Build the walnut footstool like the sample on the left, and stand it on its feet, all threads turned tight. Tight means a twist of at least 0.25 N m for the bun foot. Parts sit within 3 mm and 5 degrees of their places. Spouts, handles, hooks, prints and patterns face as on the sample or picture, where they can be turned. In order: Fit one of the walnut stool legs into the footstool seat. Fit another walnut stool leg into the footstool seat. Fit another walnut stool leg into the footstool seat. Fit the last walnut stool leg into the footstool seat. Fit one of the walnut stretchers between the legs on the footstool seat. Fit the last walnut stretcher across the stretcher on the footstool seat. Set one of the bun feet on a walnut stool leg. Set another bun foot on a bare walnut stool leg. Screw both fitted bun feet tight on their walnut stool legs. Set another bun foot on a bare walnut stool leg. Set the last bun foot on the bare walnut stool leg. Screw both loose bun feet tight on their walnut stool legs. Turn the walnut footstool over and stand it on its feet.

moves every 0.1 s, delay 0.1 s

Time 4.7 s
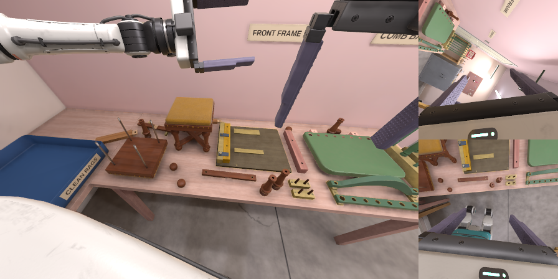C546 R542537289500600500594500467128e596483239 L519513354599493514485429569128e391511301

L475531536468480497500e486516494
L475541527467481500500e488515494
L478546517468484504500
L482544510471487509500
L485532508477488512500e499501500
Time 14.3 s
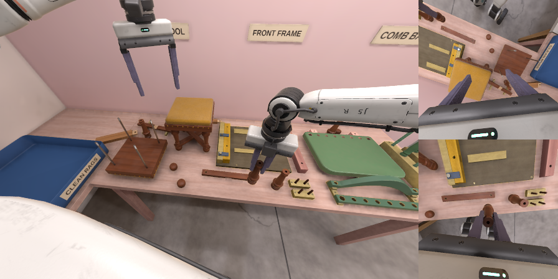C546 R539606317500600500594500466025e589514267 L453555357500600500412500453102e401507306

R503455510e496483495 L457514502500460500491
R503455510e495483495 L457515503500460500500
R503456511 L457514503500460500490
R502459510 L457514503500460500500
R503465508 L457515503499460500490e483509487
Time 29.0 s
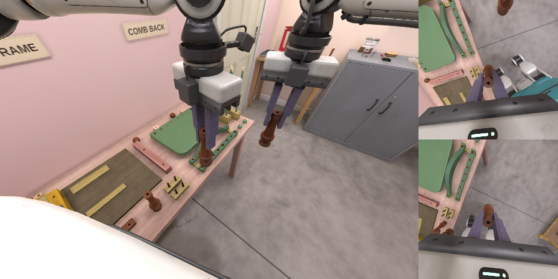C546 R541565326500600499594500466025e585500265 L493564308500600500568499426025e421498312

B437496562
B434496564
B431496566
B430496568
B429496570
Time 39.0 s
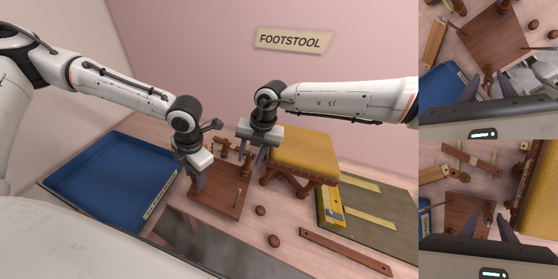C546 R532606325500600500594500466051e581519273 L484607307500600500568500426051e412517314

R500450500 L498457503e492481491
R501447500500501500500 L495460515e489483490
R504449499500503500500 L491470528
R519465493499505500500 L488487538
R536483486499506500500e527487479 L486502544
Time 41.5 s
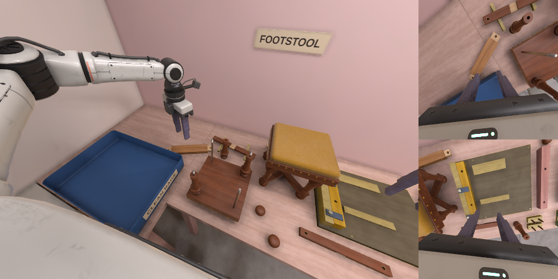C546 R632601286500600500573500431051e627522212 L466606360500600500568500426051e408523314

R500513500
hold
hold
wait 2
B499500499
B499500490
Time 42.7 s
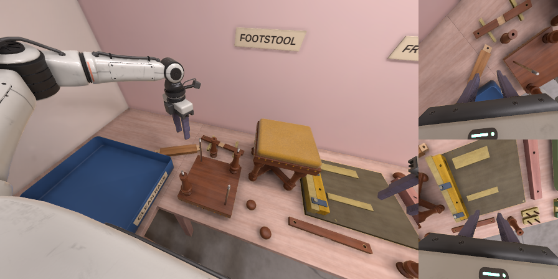C546 R632606286501600500573499431051e627524212 L467606360500600500568500426051e409523314

B499500440
L500500500 B499500450
B499500464
R499500501 B499500481
L499500500
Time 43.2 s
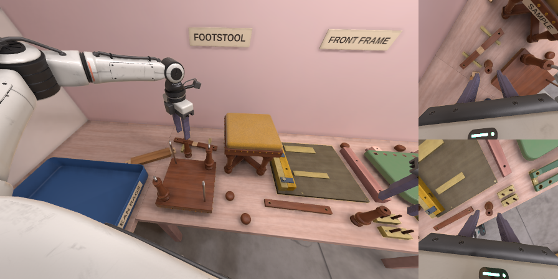C546 R632606286500600500573500431051e627524212 L467606360500600500568500426051e409523314

R499500502 L498500500
hold
hold
hold
R498508502 L498507501
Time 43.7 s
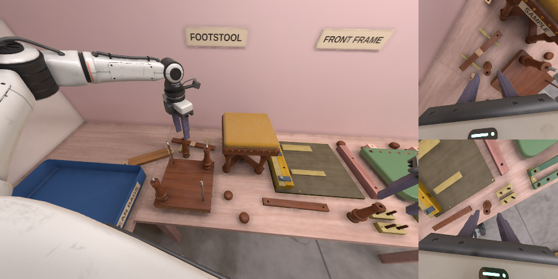C546 R632606287500600500573500431051e627524213 L466606360500600500568500426051e408523314

R496515505 L496513502
R497511504 L497510502
hold
R500500499
hold
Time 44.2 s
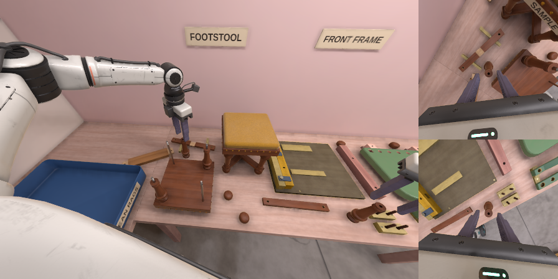C546 R631610288500600500573499431051e627525215 L465610360500600500568500426051e408525314

hold
hold
R500513500 L500514500
R500527500 L501528500
R501530499 L501531500
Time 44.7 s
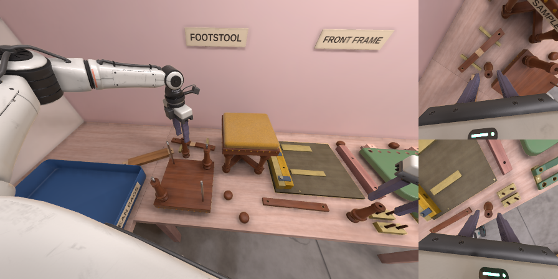C546 R631614288500600500573500431051e627526215 L465614360500600500568500426051e409526315

R501525499 L501525500
R500519499 L500519499
R500514500e501509501 L500515499e502503500
R500508500 L500508500
hold
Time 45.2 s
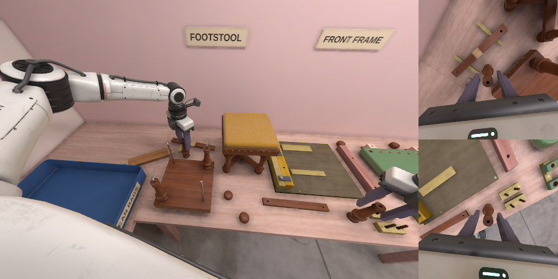C546 R631625287500600500573500431051e627530217 L466626360500600500568500426051e411531316

hold
R500499500500500500460 L500500500500500500460
R500500500500500500460 L500500500500500500460
R500500500500500500460 L500500500500500500460
R500500500
R500500500500500500465 L500500500500500500465
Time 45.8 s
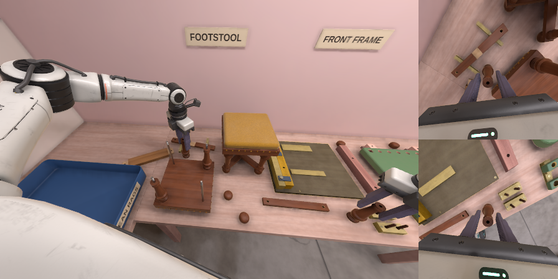C546 R631625287500600500573500431034e627531217 L466626360500600500568500426034e411531316

hold
hold
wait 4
R487494502 L498487497
R473487503 L497473493
R463481504 L496462490
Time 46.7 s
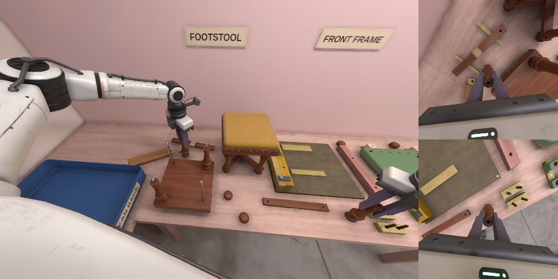C546 R625623288501600500573499431024e627530217 L465620359500600500568500426024e408529315

R457479504 L496457488
R454478505 L496454487e487480491
R453478505 L496453486e488478490
R453478504 L495453486e489481490
R453477505 L496453487e490483490
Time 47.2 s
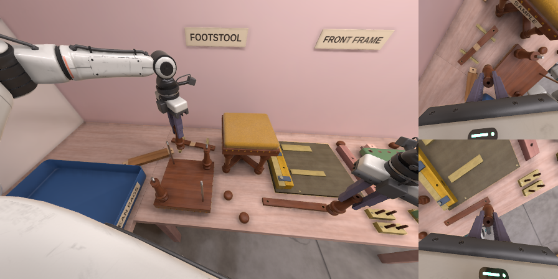C546 R603612290501600500573499431024e626526221 L463598352500600500568500426024e402521311

R453477505 L495453487e493483491
R453478505e490484523 L496453487e495483491
R453478505e487483524 L496454486e495484491
R453478505e486484525 L495456486
R453478505e484485526 L496467488
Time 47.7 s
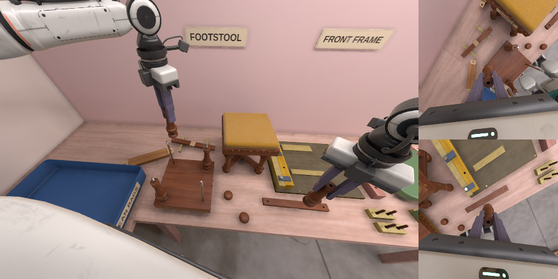C546 R574599293501600500573499431024e619516235 L460569344500600500568500426024e397510304

R453478505e481484526 L497481490
R454478505e478484526 L498499495
R454477505e476484526 L499511498
R453477506e474483525 L500511500
R453478506e472484524
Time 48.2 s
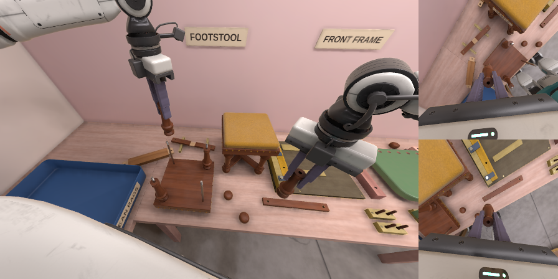C546 R551587295501600500573499431024e609509247 L459568341500600500568500426024e395509303

R453478505e470485523
R454477505e468485521 L500500500
R454478505e466486519
R453478505e464487517
R453478505e462488515
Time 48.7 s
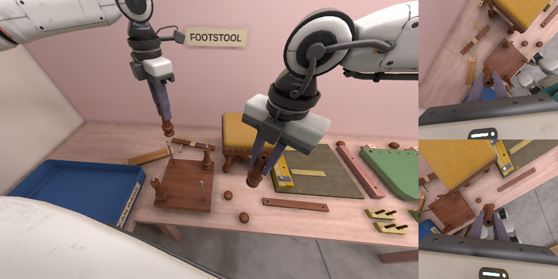C546 R525575298501600500573499431024e591501260 L459568341500600500568500426024e395509303

R453478505e461489514
R454477505e460490512
R455479505e459492509
R459489505e463497508
R467500504e471501507
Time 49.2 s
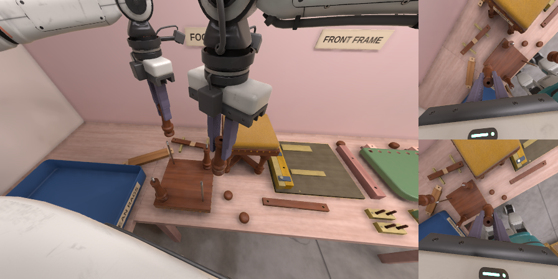C546 R498563301501600500573499431024e565494268 L459568341500600500568500426024e395509303

R481511502e485504505
R495516501
R501511500
R501504500
hold
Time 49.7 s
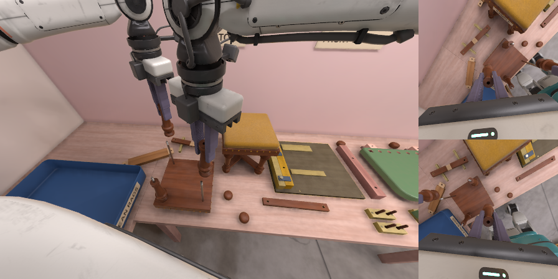C546 R493568302500600500573500431024e561496270 L459568341500600500568500426024e395509303

hold
hold
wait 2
R495504492 L495505493
R491508485 L491510488
R492508487 L492510490
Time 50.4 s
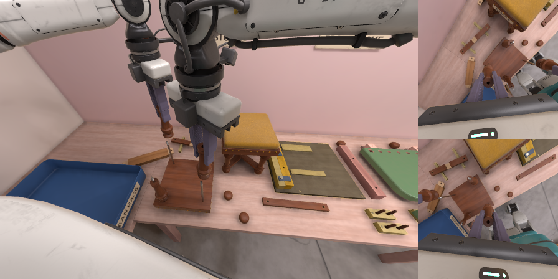C546 R492570299501600500573500431024e560496270 L458570340500600500568500426024e394510302

R496508494 L496509495
R499509498 L499509498
R500510499 L500510500
R500510500 L500510500
R500509500 L500509500
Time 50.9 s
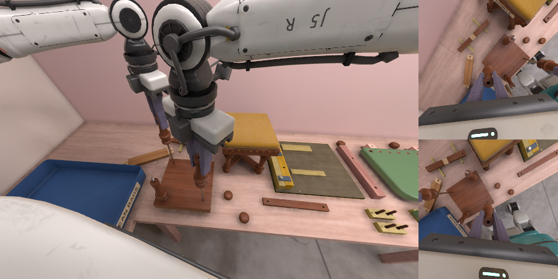C546 R490576297501600500573500431024e560498271 L456576338500600500568500426024e391513301

R500506500 L500506500
hold
hold
hold
R500514500 L500514500
R500529500 L500529500
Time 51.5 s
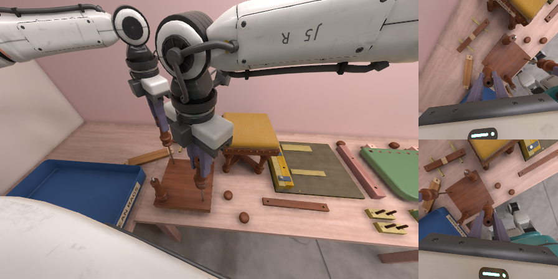C546 R490577297501600500573500431024e560499271 L456577338500600500568500426024e391514301

R500539500 L500539500
R500543500e496516508 L500542500e499511503
R500544500e495516508 L499543500e500511502
R501541499e496518507 L500541500e501512504
R500533499e496516506 L500534500e502511504
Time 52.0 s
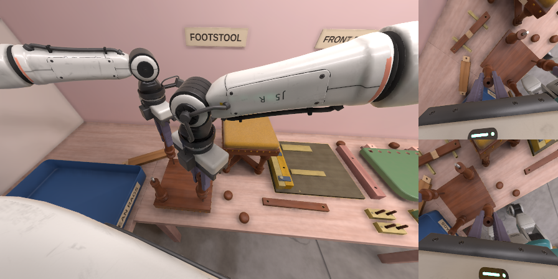C546 R490598297501600500573500431024e558507275 L456598338500600500568500426024e390520303

R500525499e496513505 L500524500
R500516499e498508503 L500515499
R501510499500500500526e499506502 L500510500500500500526
R501505499e501501500 L500505500
L500501500
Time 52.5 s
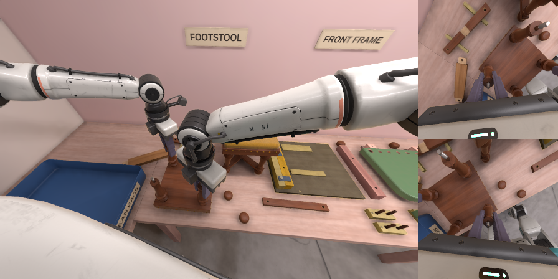C546 R490611297501600500573500431024e556514278 L456611337500600500568500426024e391524305

hold
hold
hold
hold
hold
R499485500500501500500 L500487500500502500500
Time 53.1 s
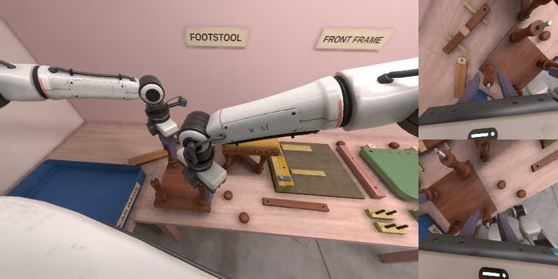C546 R490611296501600500573500431050e556513278 L456611338500600500567500426050e391524305

R499469501500503500500 L500472500500504500500
R501458501500505500500 L500461500500506500500
R505455500500506500497 L500457503500508500500
R519467501499511500500 L502464512500514500500
R534484502499515500500 L505477523500520500500e514488507
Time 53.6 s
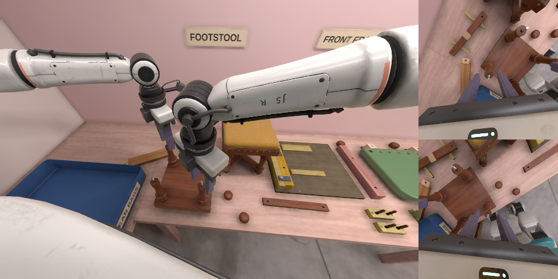C546 R491594297500600501568500427050e559505274 L456595338500600500561500421050e390520303

R543504503500517500500 L508499534500523501500
R547518503500517500500e534499490 L509517540500524501497
R547524503499516500500e533503490 L508525542500525500500
R547524503500516500497 L508526543501526499500
R547524502500516499500 L509526543501526500500
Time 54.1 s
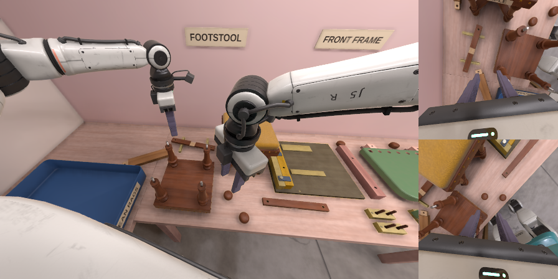C546 R513597298500600500542500409047e578503269 L460596356500600499522499402050e402520310

R547524502500516499500 L509528542501525500497
R546525502500516500500 L508533537502522500500
R546524503500517500497 L506537531502518500500
R547524503500517499500e524509486 L503540519501511500500e522521507
R546524503500516499500e521509487 L501541509e512518503
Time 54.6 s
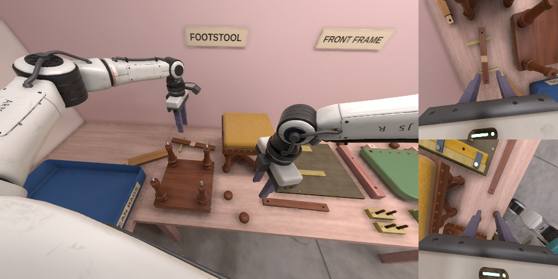C546 R539610300500600500512500401041e595509262 L464612377500600499479499402046e419531319

R538527502500513500500e519516490 L500533503501501500500
R528529501500509500500e517525494 L500523501
R515527501500505500500e510524499 L500512500
R505521501
R500512500
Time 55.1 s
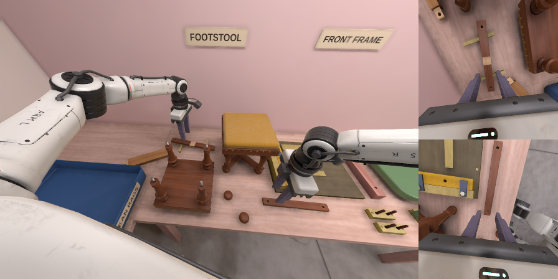C546 R557625301500600499491499400041e604518257 L464627379500600499475499403046e424538320

hold
R500500500
hold
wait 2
R511502499e509507493 L502513499
R523505498500500500505e516512486 L504526499500501500500
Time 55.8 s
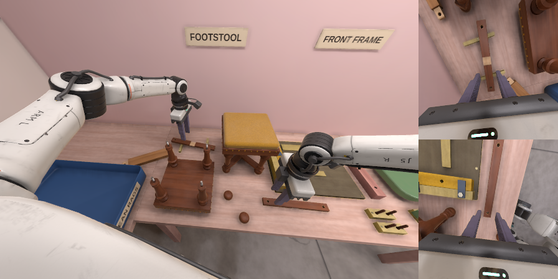C546 R557628301500600500491500400041e604520258 L464627379500600499475499403046e424538320

R531508497e518513483 L504530499
R531510498e518516482 L501526500
R521518498e511520490 L500520500
R510525499e502519500 L500515500
R502523500e498514504 L501508500
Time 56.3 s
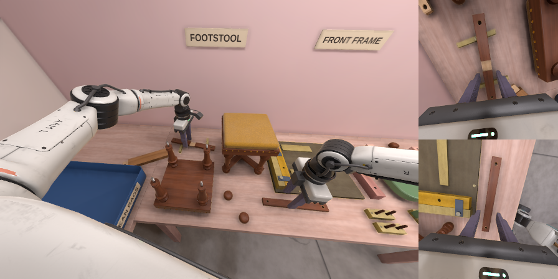C546 R571636300500600500491500400046e613531250 L465642378500600499474499403046e429547320

R500518500e498512503 L500502500
R500514500e498507503
R500511500e498505503
Re499504502
R500502499
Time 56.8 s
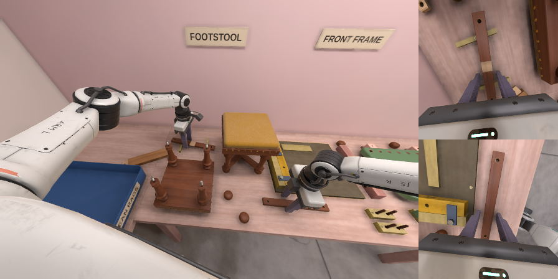C546 R572643300500600500491500400046e612534252 L466642378500600500474500403046e429547320

hold
R500500500500500500460 L500501500500500500460
R499500500500500500460 L500500500500500500460
R499500500500500500460 L500500500500500500460
R500500500500500500460
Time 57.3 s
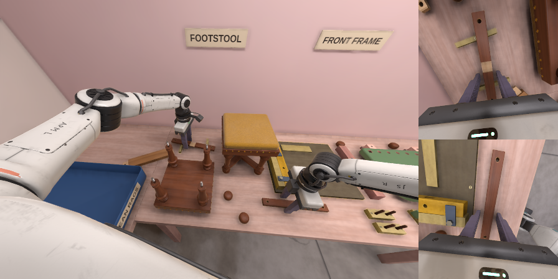C546 R572645299500600500491500400043e612536252 L466644378500600499474499403046e429548319

R500500500500500500473 L500500500500500500470
hold
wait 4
R501487501 L500486500
R501473501 L499470500
R500462500 L499456500
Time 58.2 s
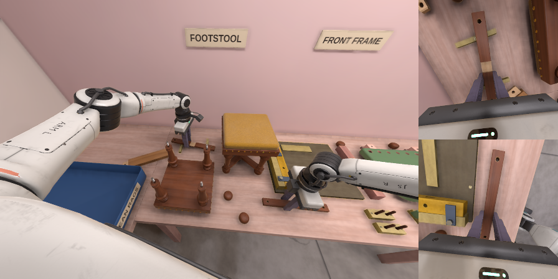C546 R572643299500600500491500400027e612534251 L466641378500600499474499403027e428546319

R500457499500501499500 L500451500
R500453500500504499500e503474490 L500447500
R499452500500509500500e501474491 L500447500e493472497
R495453502499518500500 L500447500500498500500e495472497
R490456504499525500500 L500447499500495500500e496476497
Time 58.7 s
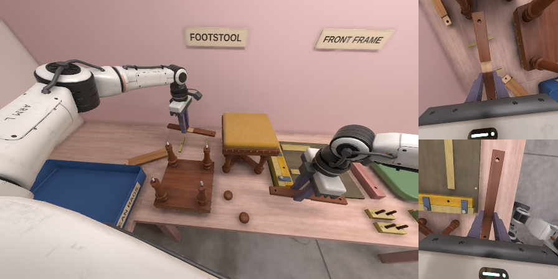C546 R572618300501600501484501401027e615521245 L465614378500600500474500403027e422532319

R481461508500529500500 L502449496500491500500e498476497
R472464511500530500500 L506452491499487500500
R468466512500530500500 L514466477499485500500
R469467513500530500500 L522480464500485500500
R471469511500527500500 L526489457500486500500
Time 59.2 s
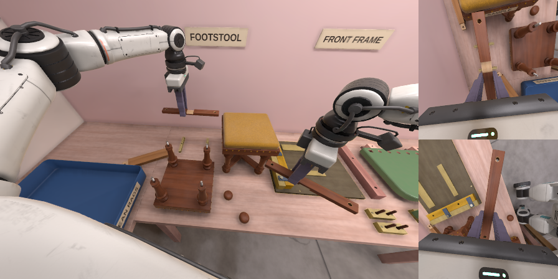C546 R560596304501600500436500424027e608510250 L469588373500600500493500400027e419519317

R475473510500524500500e479481510 L527493455499487500500e495487495
R481479508501519500500 L527495454499487500500e500486496
R486486505500513500500 L528494454499486499500
R493493502500507501500 L528494455499486499500
L528495456499487500500
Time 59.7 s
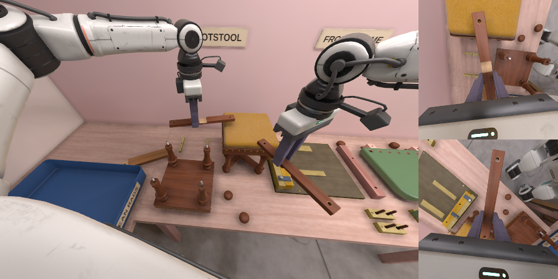C546 R547583309501600500410501455027e597501255 L483583349500600501519501402027e417512314

R500499501 L527495458499488500500
L523495461499488500500e513487498
R500500500 L518496470499491499500
L513497480500494499500
L506498490
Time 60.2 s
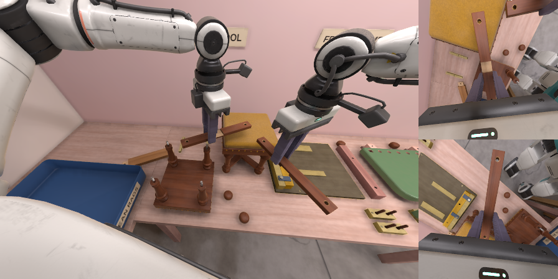C546 R547583309500600500410500457027e597501255 L497581328500600500540500408027e423506314

L502499497499499500500
hold
hold
B500500501
B497500511
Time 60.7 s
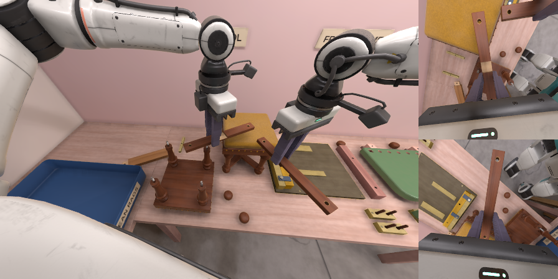C546 R547583309500600500410500457027e597501255 L498580325500600499543499410027e424506314

B491500527
R498499500 L498500500 B486499544
R497499499500499499500 L497499499 B482499556
B481499560
B483499555
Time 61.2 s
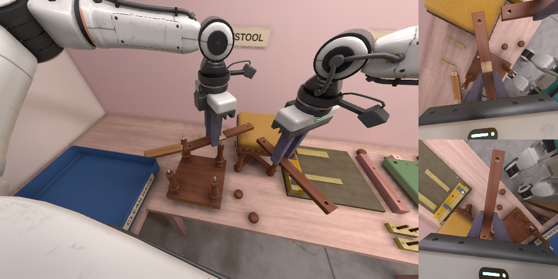C546 R547583309500600500410500457027e597501255 L498580325500600499543500410027e424506314

B487500543
B492500526
hold
R502500500500501501500 L502500500
hold
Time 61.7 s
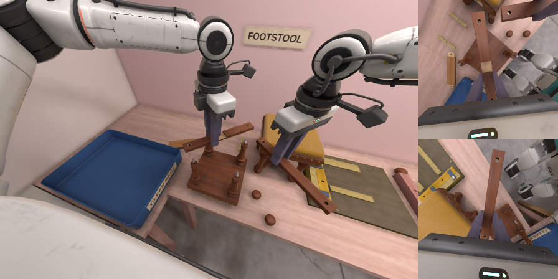C546 R547583309501600500410501456027e597501256 L498580325500600500543499410027e424506314

R500500500500500500500
hold
L500500500
hold
hold
hold
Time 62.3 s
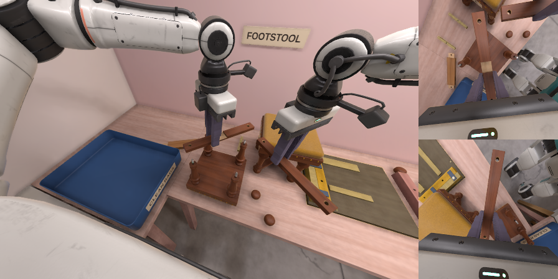C546 R547583309500600500410500457027e597501255 L498580325500600499543500410027e424506314

L501512499
L501523499
L501524499
L501518499
L501510499
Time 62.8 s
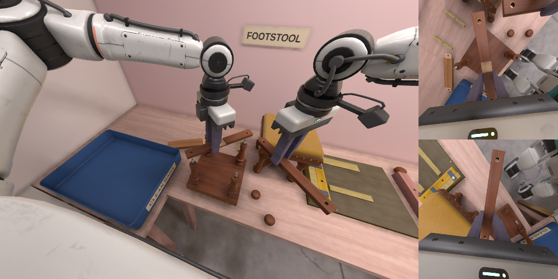C546 R547583309500600500410500457027e597501255 L499589325500600499543499410027e425509315

hold
hold
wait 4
L500504501
L500507501
L500509501
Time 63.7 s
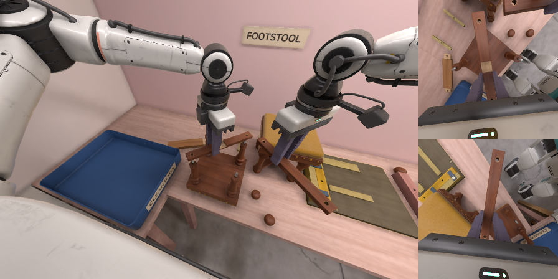C546 R547583309500600500410500457027e597501255 L499591325500600499543500410027e425511316

L500509500
L500509500
L500508500
L500509500e500500500
L500511500
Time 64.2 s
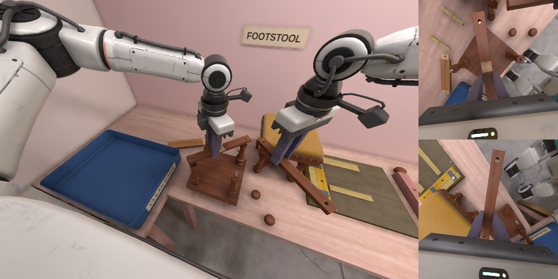C546 R547583309500600500410500457027e597501255 L499596325500600499543500410027e426513317

L500510500
L500509500
L500506500
L500502500
hold
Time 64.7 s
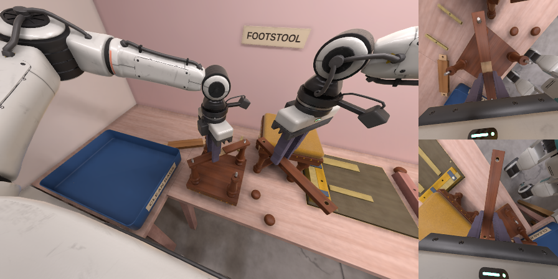C546 R547583309500600500410500457027e597501255 L499601325500600499543500410027e427514317

hold
L500501500500501500520
hold
L500501500500500500500
hold
hold
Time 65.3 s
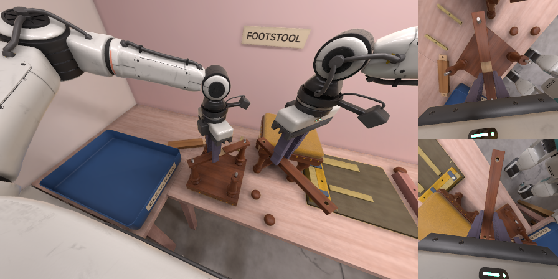C546 R547583309500600500410500457027e597501255 L499601325500600499543499410039e426515317

hold
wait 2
R512500496 L500486499500499500500
R526500491 L504474498500498500503
R537499487 L519478493500495500500
R542500485 L535488487500492500505e533490500
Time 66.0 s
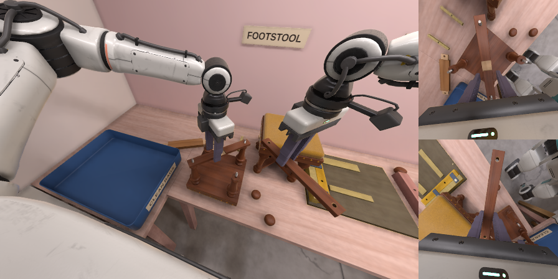C546 R552583307500600500410500457027e601501252 L500595325500600499544499410047e426512316

R541501485 L544496484500491500500e543492499
R537500486 L546499482500490500500e546496497
R529499489 L546501482500490500500e546500495
R520499493 L546502482500491500505e545502493
R510500497 L545505483500491499500e544504491
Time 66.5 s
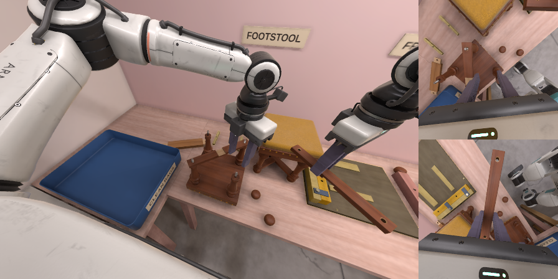C546 R572582300500600500410500457027e613505237 L522592316499600499559500419052e449509315

L543510484500491499500
R500500500 L534523487501493499500
L523536491501495499500
L511545496
L504548499e510524501
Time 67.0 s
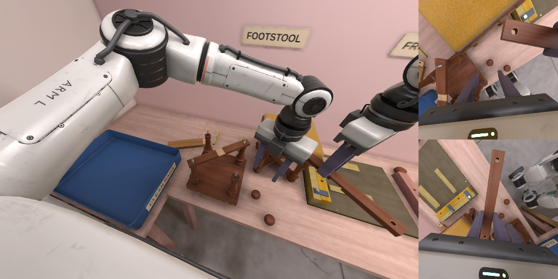C546 R575583299500600500410500457027e614505236 L542602308499600500570500428057e470516311

L500545500e508522501
L499540500500500500500e507521500
L500531500
L500521500
L500510500
